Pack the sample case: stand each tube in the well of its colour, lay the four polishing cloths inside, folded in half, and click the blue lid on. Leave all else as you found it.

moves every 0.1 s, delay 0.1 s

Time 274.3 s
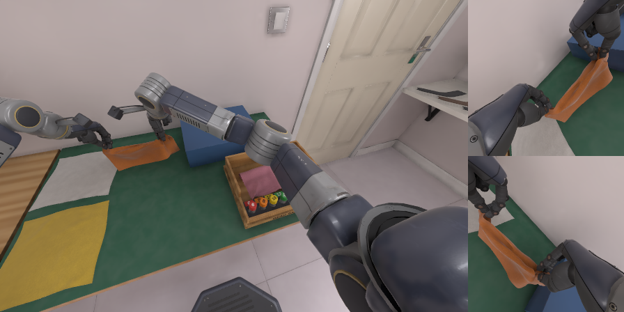C546 R434600373501600500448501585000t516534625i526547625m507548626r490543556l478542551e521569328 L391599355500600500505500400000t515440620i524436625m505429624r490457556l478458551e376568255

R515484482 L514482482e496492491
R519480478 L517479478e495488488
R522480477 L519478476
R524481478e519495505 L521479477
R528484483e523496505 L526482482500500500500
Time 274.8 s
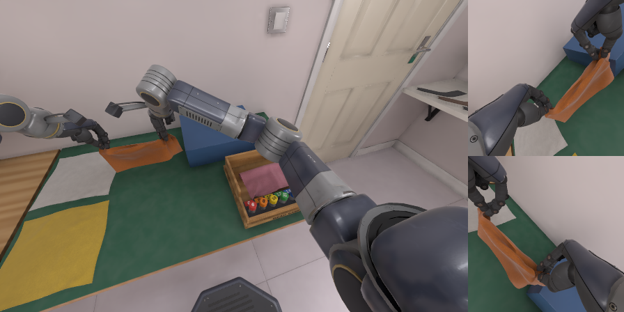C546 R442592364500600500448500586000t516534625i526547625m507548626r490543556l478542551e529569331 L397590345500600500505500400000t515440620i524436625m505429624r490457556l478458551e373564249

R532488489500499500500e525501504 L531484487
R536492495e529505503 L535489492
R537495499e531504502 L537493497
R537498501 L537497500
R537498501 L537497502
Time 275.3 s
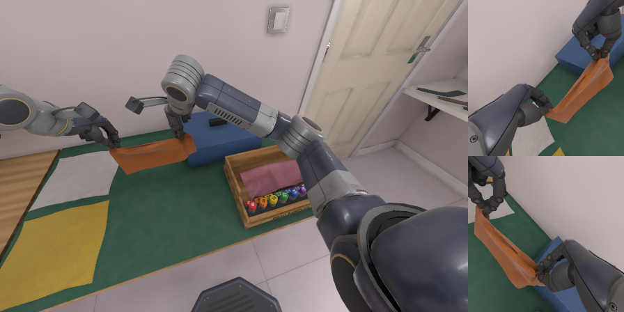C546 R459586359500600501448499585000t516534625i526547625m507548626r490543556l478542551e544570333 L414583339500600500505500400000t515440620i524436625m505429624r490457556l478458551e374558251

R537498501 L538498501
R538498502 L538498501e511489523
R537498502 L537497502
R537498502 L537497502
R537499502 L537498501
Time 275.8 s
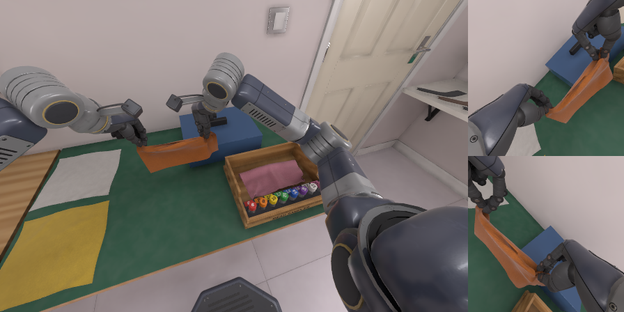C546 R479585359500600500447499585000t516534625i526547625m507548626r490543556l478542551e560574330 L434582340500600500505500400000t515440620i524436625m505429624r490457556l478458551e379554263

R537499502e530507490 L537498502
R536498503e527505490 L537498503
R536498505e526506489 L537498504e521490525
R536499506e524506487 L536498505e523490523
R535499506e523506487 L535499506e525492524
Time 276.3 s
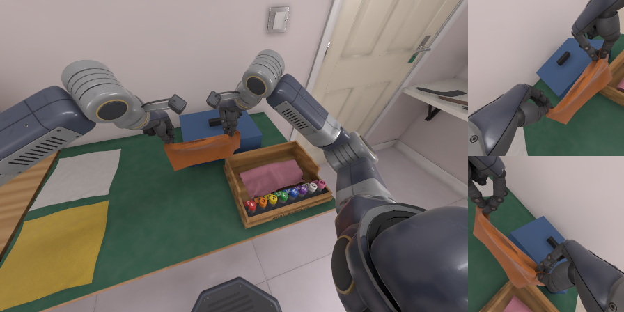C546 R498585361500600500447500585000t516534625i526547625m507548626r490543556l478542551e575578325 L454581342500600500505500400000t515440620i524436625m505429624r490457556l478458551e389549276

R535499508e521506487 L535499508e527495524
R535499509e519506486 L535499508e528497522
R535500509e518506486 L536500508e529496521
R535499508e517505486 L535500508e530496519
R535499508e515505487 L535499508e531497518
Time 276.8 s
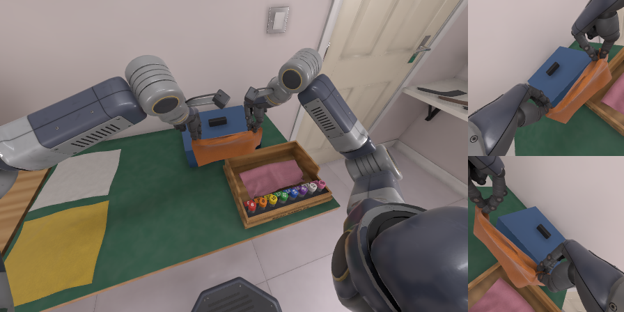C546 R518585366500600500447500585000t516534625i526547625m507548626r490543556l478542551e587582317 L473581346500600500505500400000t515440620i524436625m505429624r490457556l478458551e403546288

R534499508e514504487 L535499508e532497516
R534499508e513503488 L534500508
R534500508e512503488 L534500509
R534502508e511503488 L534501508
R533505508 L533504508
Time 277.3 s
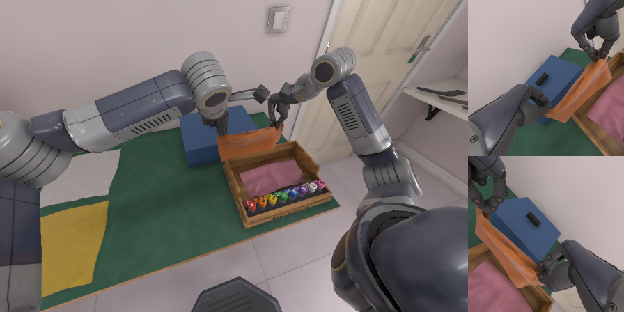C546 R537585371500600500447500585000t516534625i526547625m507548626r490543556l478542551e595584309 L492581351500600500505500400000t515440620i524436625m505429624r490457556l478458551e421544296

R527514506 L528514506
R520523505 L522522505
R511527503 L513526503
R504526500 L505526500
R501520499 L501520499e502509502
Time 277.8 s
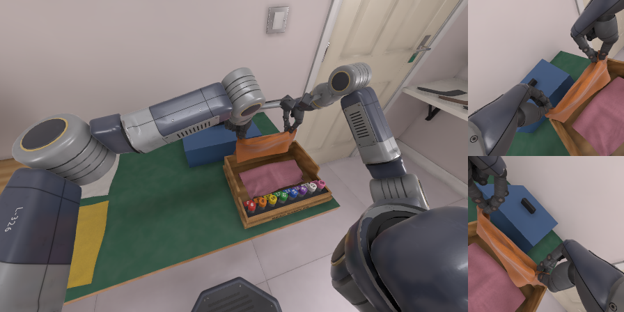C546 R550594374500600500447500585000t516534625i526547625m507548626r490543556l478542551e597591302 L506590355499600500505500400000t515440620i524436625m505429624r490457556l478458551e434549300

R501513499 L500514499e501505501
R500506499 L500507499
L500502498
hold
hold
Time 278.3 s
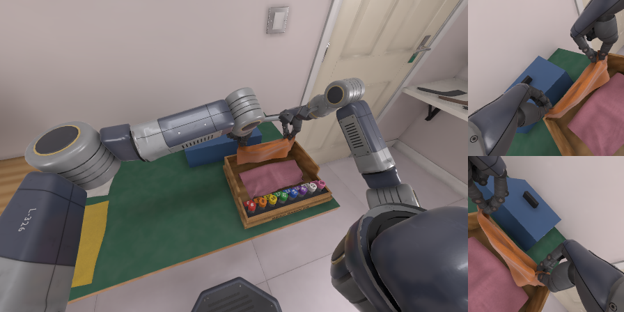C546 R551601374500600500447500585000t516534625i526547625m507548626r490543556l478542551e597595299 L507597355500600500505500400000t514440620i524436625m505429624r490457556l478458551e434552301

hold
hold
R499499499 L498499499
R498499498
hold
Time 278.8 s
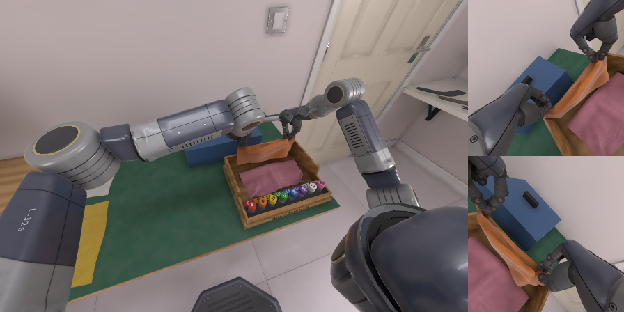C546 R551601374500600500447500585000t516534625i526547625m507548626r490543556l478542551e597595299 L507597355500600500505500400000t514440620i524436625m505429624r490457556l478458551e434552301

L499499498
hold
hold
R499499499
L499500499
R499503499 L499503499
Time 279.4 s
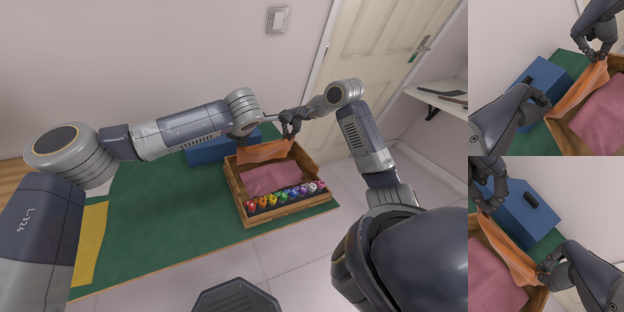C546 R550601374500600500447500585000t516534625i526547625m507548626r490543556l478542551e597595299 L507597355500600500505500400000t514440620i524436625m505429624r490457556l478458551e433552301

R500507499 L500508498500499500500
R500511499 L500513497
R500514499500501500500e500507494 L501516495
R500516498e500508493 L501516493
R501516496e499510492 L502515492
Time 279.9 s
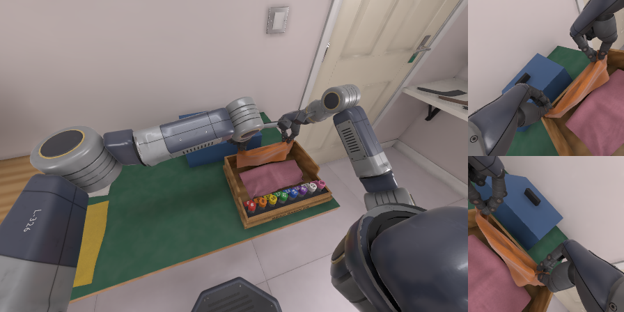C546 R550606374500600500448500585000t516534625i526547625m507548626r490543556l478542551e596598297 L507603354500600500505500400000t514440620i524436625m505429624r490457556l478458551e433555301

R501515494 L503515490
R502514491 L504515488
R503513489 L504514487e500503500
R504511488 L503513487e500502500
R504510487 L504511486
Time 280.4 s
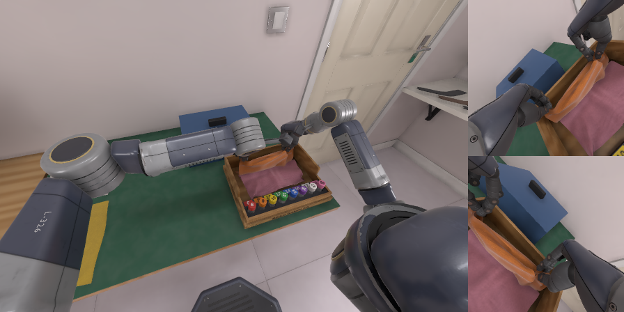C546 R551615371500600500448500586000t516534625i526547625m507548626r490543556l478542551e596604291 L509611349500600500505500400000t514440620i524436625m505429624r490457556l478458551e434558301

R504510486 L504512485
R504509486 L504511485
R504509486 L504511485
R504509485 L505511485
R504508485 L505510485
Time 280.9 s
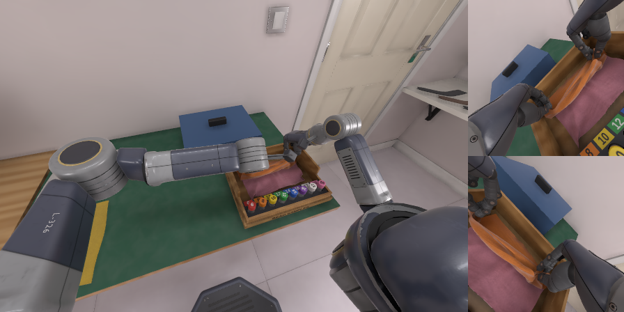C546 R554620364500600500448500586000t516534625i526547625m507548626r490543556l478542551e595610283 L511617342500600500505500400000t514440620i524436625m505429624r490457556l478458551e434561302

R505508485 L504510485
R505509485 L504511485
R504508487e498506485 L504510487
R503506489 L503508488
R502504491 L502506491
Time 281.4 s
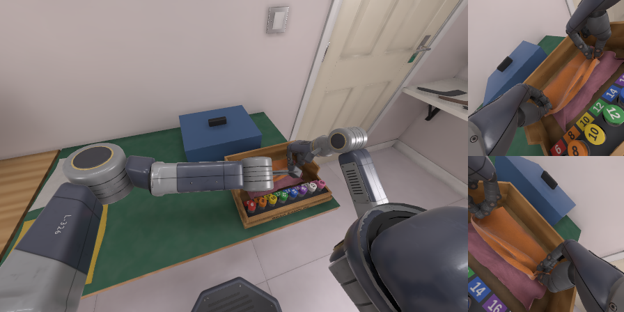C546 R556625357500600500448500586000t516534625i526547625m507548626r490543556l478542551e593615275 L514624334500600500505500400000t514440620i524436625m505429624r490457556l478458551e437565302

R501503493 L501504493
hold
R500500498 L500500498
hold
hold
hold
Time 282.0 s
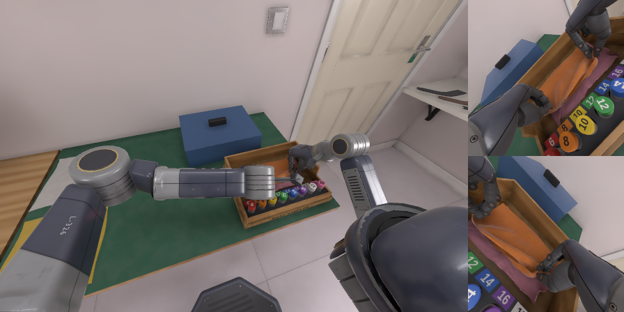C546 R557627354500600500448500586000t516534625i526547625m507548626r490543556l478542551e592617271 L514626332500600500505500400000t514440620i524436625m505429624r490457556l478458551e437566302

Rt502522492i496495498m498494495r499499502l500499501 Lt502497497i498510497m501505499r500501502l500501501
Rt500505497i498508500m500510499r500498505l501498505 Lt501517503i499502499m501503501r500502506l501502506
Rt499492500i498515501m500516500r500496507l500499506 Lt501533505i499496500m501502502l501502505
Rt500489500i499521501m500517500r500498507l501498507 Lt502531504i499494500l501501506
Rt500488501i499517500m500514500 Lt500522502r500500502
Rt500495500i500508499m500507500r500501503 Lt500509500r500500502l500501502
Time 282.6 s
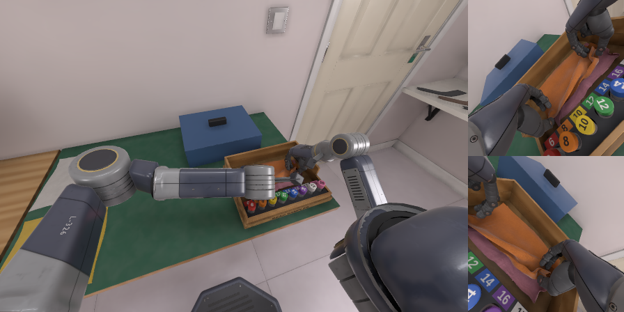C546 R557627354500600500448500586023t515527624i524565626m507565625r490540564l479539558e592617272 L514626332500600500505500400024t516471624i523432625m507431625r490459562l479461557e437566302

Rm500502500r500500502 Lt500503500r500500502l500500502
Ri500499500 Lr500500502
Lr500500502
Lt500499500r500500502
Rt500501500
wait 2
R500497496 L500496499e499496500
R501493493 L499492498e500493501
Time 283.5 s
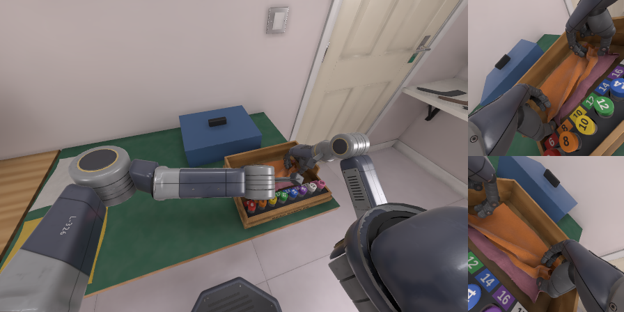C546 R557627354500600500448500586029t515525624i524569625m507569625r490540566l479539559e592617272 L514626332500600500505500400029t515475624i523431625m507432626r490460566l479461560e437566302

R502488491e505498500 L499487498e499492501
R502484491e506494501 L499484499e499493500
R501481494 L498481501e498491500
R499482496 L497484501e497493500
R499480497e505494505 L497483501e498491500
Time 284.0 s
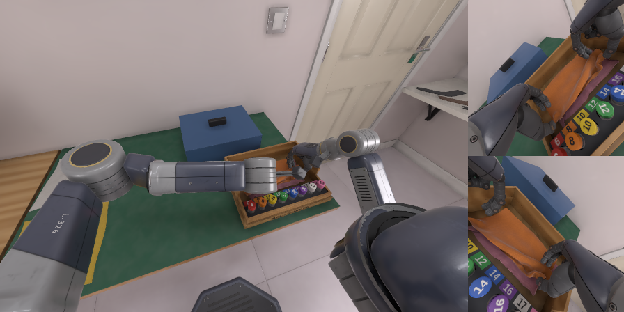C546 R558621351500600500448500586029t515525624i524569625m507569625r490540566l479539559e594615272 L514619332500600500505500400029t515475624i523431625m507432626r490460566l479461560e437562302

R499480497e509490510 L497483501
R499480497 L498482501
R499481498 L497483501
R498482498 L497484501
R499485497 L498487501
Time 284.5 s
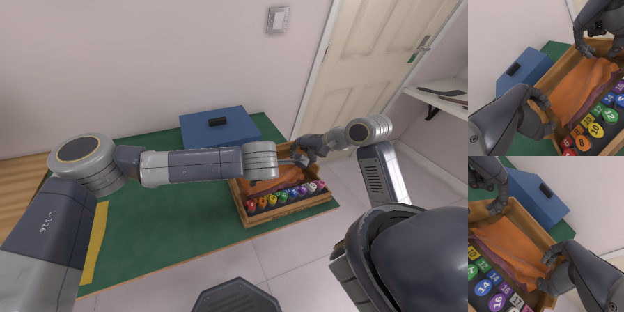C546 R558611350500600500448500586029t515525624i524569625m507569625r490540566l479539559e599609277 L513610333500600500505500400029t515475624i523431625m507432626r490460566l479461560e436558302

R499488497 L499490501e501494500
R499492498 L499493500e501494500
R499496499 L499496499e499495499
Re503500503 Le499499500
hold
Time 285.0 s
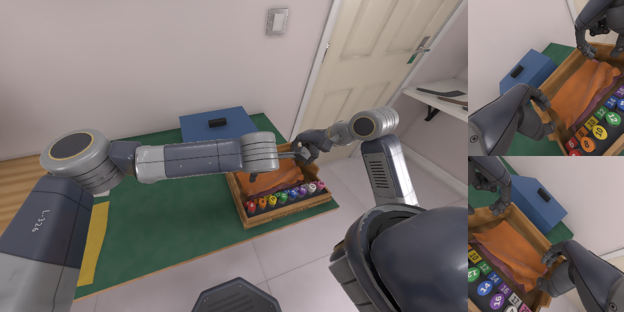C546 R558605350500600500448500586029t515525624i524569625m507569625r490540566l479539559e600606279 L512605334500600500505500400029t515475624i523431625m507432626r490460566l479461560e435555302

R500498499
hold
hold
R490499498t500490500i500510500m500509500 L490499498t500509500i500491500m500491500
R479498497t500484500i500516500m500515500 L479498497t500516500i500484500m500484500
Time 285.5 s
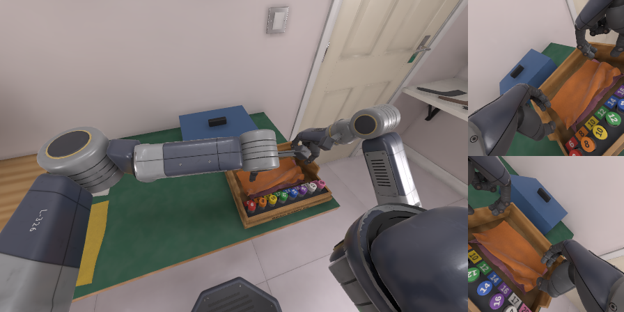C546 R558605350500600500448500586029t515525624i524569625m507569625r490540566l479539559e601606279 L512605334500600500505500400029t515475624i523431625m507432626r490460566l479461560e435555301

R467497496500501500500 L466497497500499500500
R460496495 L457497497e461497489
R456497495500501500500 L454497496500498500500
R456497495500502500500e489493526 L454497496
R456496495e487490527 L455497496499499500500
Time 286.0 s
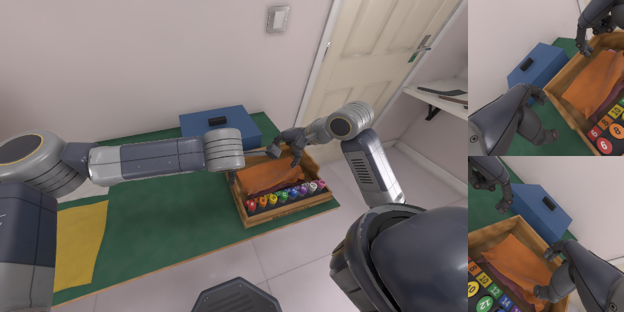C546 R540603348500600500449500586060t515509624i524584625m507584625r490540566l479539559e598604289 L494603333500600500507500400060t515491624i523415625m507416626r490460566l479461560e418554297

R456497494501501500500e484491529 L455498496499499500500
R456498494501501500500e481492531 L455499495500499500500
R456499494500502500500e478491531 L455500495500498500500
R456500494e474491530 L455502494
R456501493500501500500e471491529 L455505493500499500500
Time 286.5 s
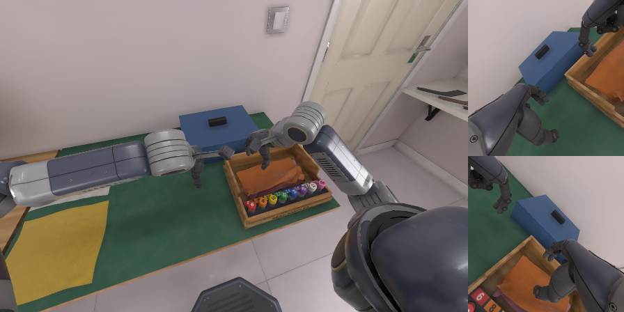C546 R517603346500600500452500588061t515509624i524584625m507584625r490540566l479539559e589599305 L470604331500600500510500400061t515491624i523415625m507416626r490460566l479461560e396555284

R457502492500502501500 L455507492500499500500
R457502492 L456508492500498500500
R457503492501501500500 L457508492500498500500e474509460
R457504492501502500500 L457509491500498500500e477507458
R457506492 L456509491e481506457
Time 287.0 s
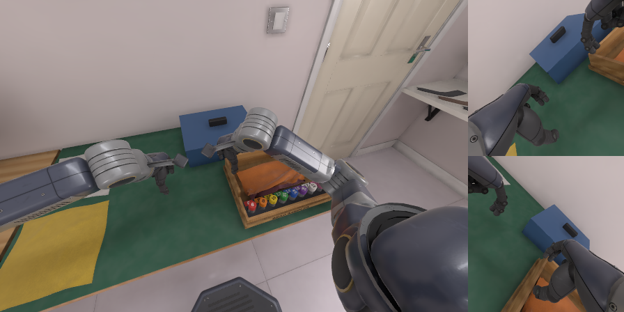C546 R493605343500600500454500589061t515509624i524584625m507584625r490540566l479539559e571595319 L446608328500600500512500401061t515491624i523415625m507416626r490460566l479461560e379559264

R458507492500501500500 L456509492500499500500e485507458
R459509492500501500500e464495509 L457509492500498500500e488508459
R459511492500502501500e465496505 L457509492e491508460
R460513492e465498502 L457509492500499500500e494507462
R462515492500501500500e466500500 L458510492500498500500e496507465
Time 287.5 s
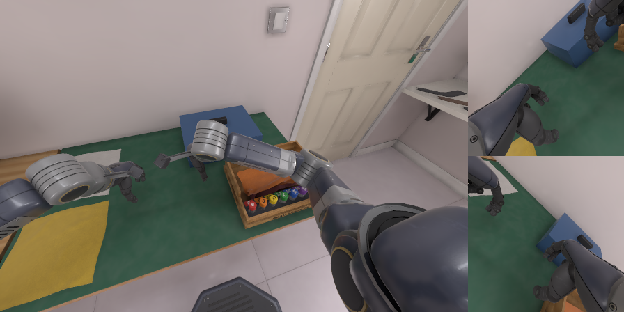C546 R470609339500600500457500590061t515509624i524584625m507584625r490540566l479539559e551592326 L422613324501600500515500401061t515491624i523415625m507416626r490460566l479461560e371563241

R465514493e469500499 L462508493e499505471
R470513493500501500500e474500498 L468507493
R479510495 L476505495500499501500
R486506497 L484502496
R494503498 L492501498
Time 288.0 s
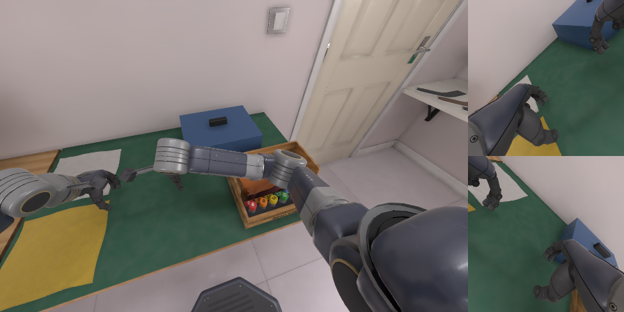C546 R452617336501600499459501591061t515509624i524584625m507584625r490540566l479539559e536592326 L403618321501600500517499401061t515491624i523415625m507416626r490460566l479461560e370566225

hold
hold
hold
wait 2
R502500500 L503499500
hold
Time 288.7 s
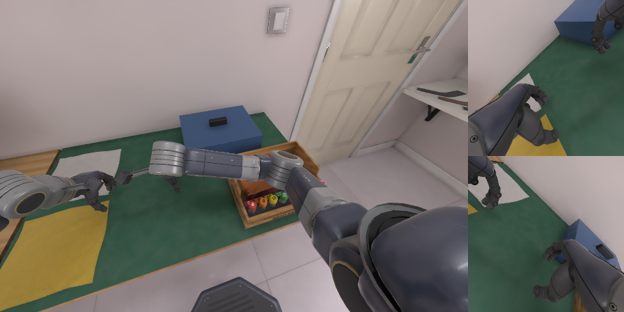C546 R450618336501600499459501591061t515509624i524584625m507584625r490540566l479539559e534592326 L400618321500600499517499402061t515491624i523415625m507416626r490460566l479461560e370566224

hold
hold
B499503500
B497511500
B493522500
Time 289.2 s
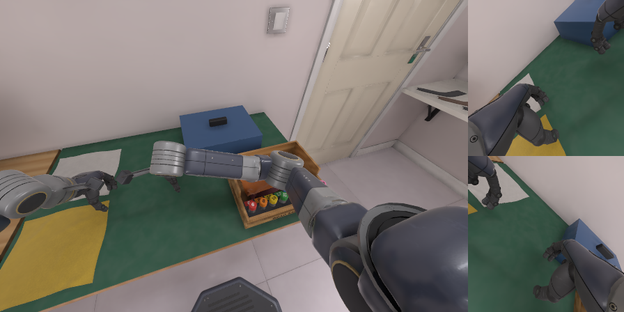C546 R450618336500600499459501591061t515509624i524584625m507584625r490540566l479539559e534592325 L401618321500600499517499402061t515491624i523415625m507416626r490460566l479461560e370566224

B489534501
B486544501
B484552501
B483557501
B482560501
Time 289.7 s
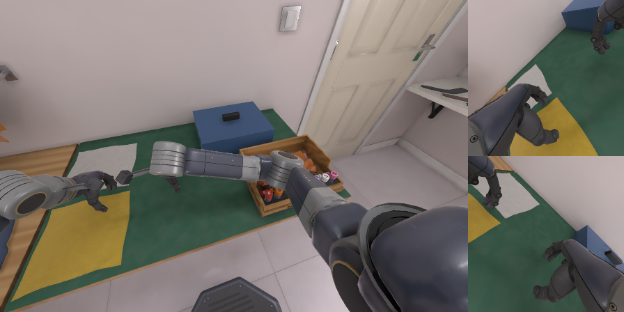C546 R450618336500600499459501591061t515509624i524584625m507584625r490540566l479539559e534592325 L401618321500600499518499402061t515491624i523415625m507416626r490460566l479461560e370566224

B481561501
B481559501
B483555501
B485549500
B488541500
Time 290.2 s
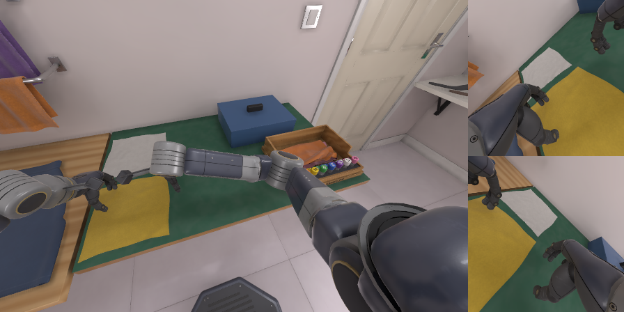C546 R450618336501600500459501591061t515509624i524584625m507584625r490540566l479539559e535592326 L401618321500600500517500402061t515491624i523415625m507416626r490460566l479461560e371566225

B491530500
B494519501
hold
hold
hold
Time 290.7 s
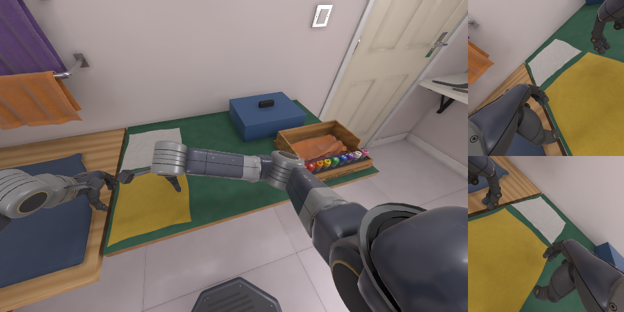C546 R451618337501600500459501591061t515509624i524584625m507584625r490540566l479539559e536593326 L402618321500600500517500402061t515491624i523415625m507416626r490460566l479461560e371566225

hold
hold
hold
hold
hold
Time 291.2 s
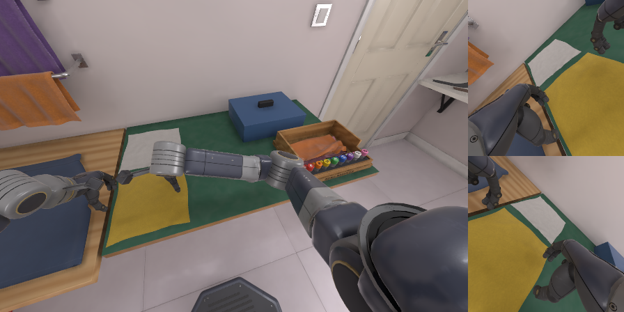C546 R450618336501600499459501591061t515509624i524584625m507584625r490540566l479539559e535592326 L401618321500600499517499402061t515491624i523415625m507416626r490460566l479461560e370566224

R502510501 L502509502
R501520502500501500500 L501520504
R501525503 L501525504
R501524503 L501524503
R502524502 L502523502e502512504
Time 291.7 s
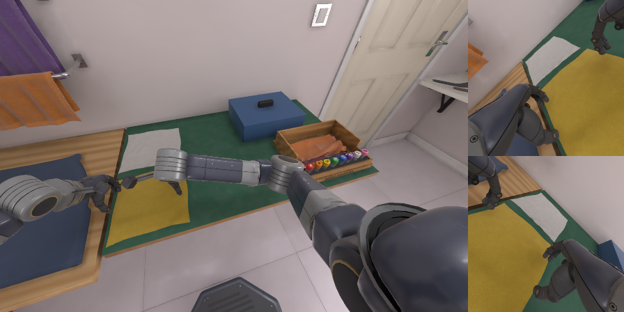C546 R450625337501600499460501591061t515509624i524584625m507584625r490540566l479539559e536596324 L401625322500600499517499402061t515491624i523415625m507416626r490460566l479461560e371571225

R501522500 L502522501
R501514499 L501514500
L501504499
hold
hold
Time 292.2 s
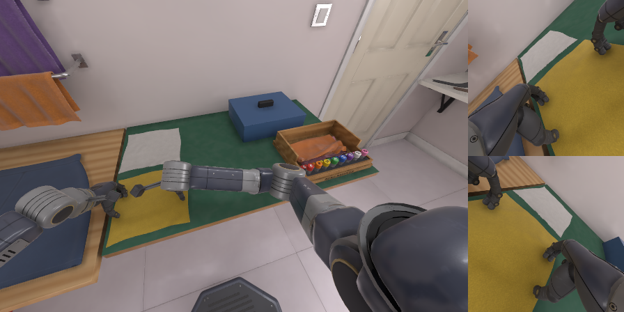C546 R450634338501600499460501592061t515509624i524584625m507584625r490540566l479539559e538600321 L401634323500600499517499402061t515491624i523415625m507416626r490460566l479461560e372576226

hold
R501501499 L501500499
R501502499
R501502500 L501501500
R501502500
R501503499
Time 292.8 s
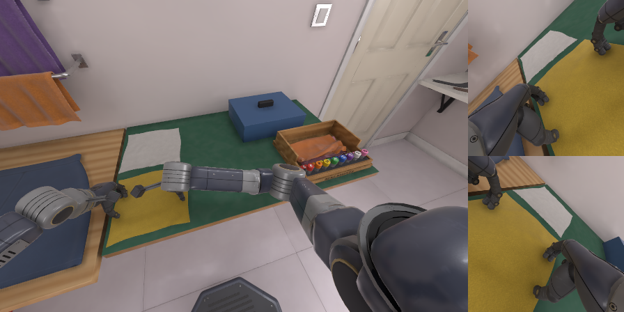C546 R450635338500600500460501592060t515509624i524584625m507584625r490540566l479539559e538601321 L401635323500600500517500402061t515491624i523415625m507416626r490460566l479461560e372576226

Rm500501501 L501501499
hold
Rm500502501
Rt500501501
R501502500 L501501500
hold
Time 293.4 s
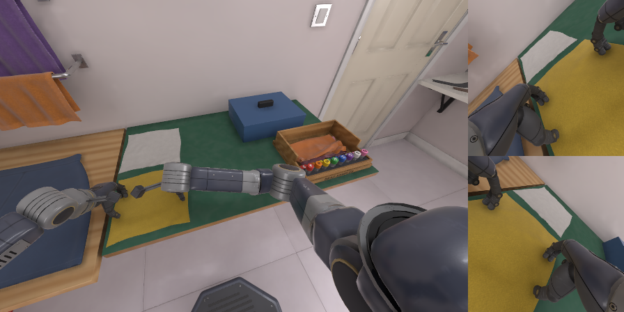C546 R450635338500600500460500592060t515509624i523584625m506584625r490540566l479539559e538601321 L401635323500600500517500402061t515491624i523415625m506416625r490460566l479461560e371577226

Rm500502501
L501501499m500499500
Rm500503501
Rt500503500i500495500m500497501 Lt500495500i500505500m500504500
R501502499m500496500 Lt500494500
Rt500504499i500495500m500495500 Li500505500
Ri500495500m500495500 Lt500495500i500505500m500505500
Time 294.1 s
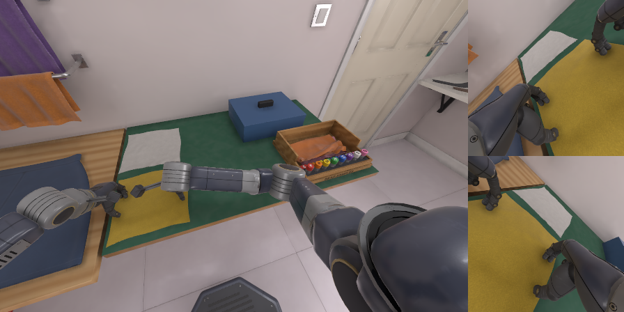C546 R450635338500600500460500592057t515510625i523581625m506582625r490540566l479539559e538601321 L401635323500600500517500402056t515488624i523419625m506416625r490460566l479461560e372577226

Rt500505500i500495500 L501502499i500505500
R502501498t500505500i500495500m500500501 Lt500496500i500505500
R502502498t500505500i500495500 L501501498t500496500i500504500m500505500
Rt500504500i500496500 Lt500495500i500504500
Rt500504500i500496500m500499499 Li500504500m500505500
